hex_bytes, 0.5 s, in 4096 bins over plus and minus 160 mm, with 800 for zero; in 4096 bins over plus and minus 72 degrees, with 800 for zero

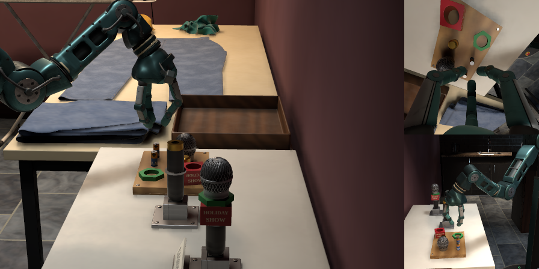R -103 472 1443, 0 100 0, -100 0 9, 25, tips 0 -21 153, 18 10 152, -18 10 152. Base. Camera 605, 0 33 94, 100 -1 0

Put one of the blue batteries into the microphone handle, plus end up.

7F480E8C4800800800D4A800800800800800800800800800800800800
